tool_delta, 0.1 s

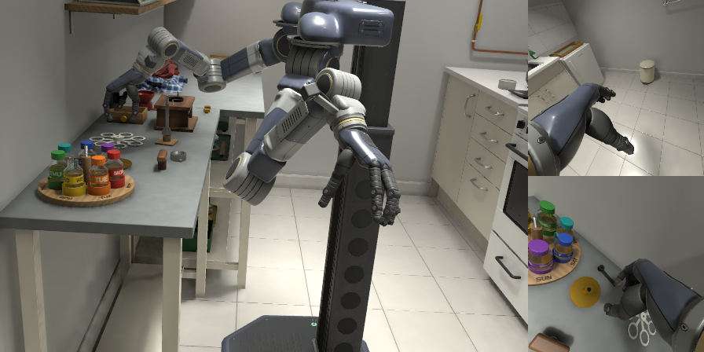R -372 409 1559, 0 100 -2, -99 0 -12, 30, tips 15 16 125, 15 78 126, 7 44 74, -10 40 66, -21 39 60. L 172 361 879, -21 91 -36, -68 12 72, 96, tips 15 12 123, 21 -106 124, 4 -106 125, -13 -107 122, -28 -104 102. Base. Camera 546, 2 34 94, 100 -7 0

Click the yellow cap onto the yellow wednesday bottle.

R445500505501496503501t500500500i500500500m500500500r500500500l500500500 L500500500500500500500 B500500500
